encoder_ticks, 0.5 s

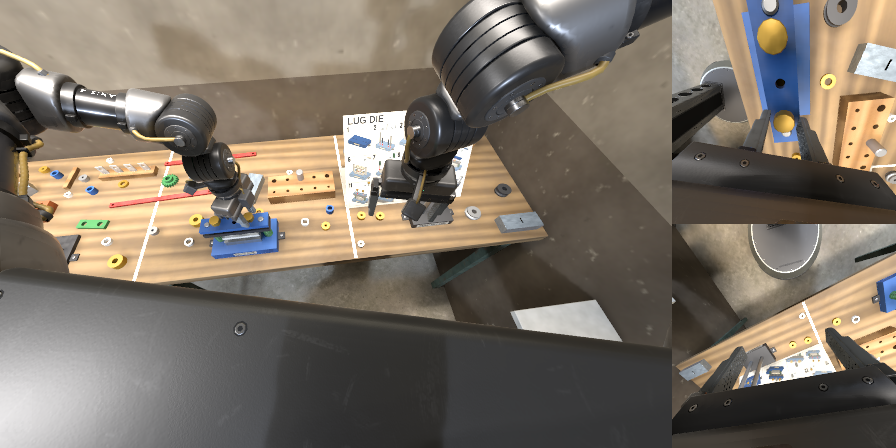R joints 122 12 -112 131 -59 14 -152, 375 -96 298, 0 0 -100, 0 100 0, 110. L joints 95 45 -116 125 -68 -9 71, 410 289 144, -1 -3 -100, 100 -10 0, 37. Torso joints 867. Base. Camera 115 7 695, 48 6 -88, 12 -99 0
3434,2179,774,3541,1382,2209,313,110,3133,2559,726,3466,1279,1950,2858,37,867,0,0,2048

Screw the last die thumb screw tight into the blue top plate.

3434,2179,774,3540,1382,2208,313,110,3131,2560,729,3470,1277,1941,3105,37,868,0,0,2048
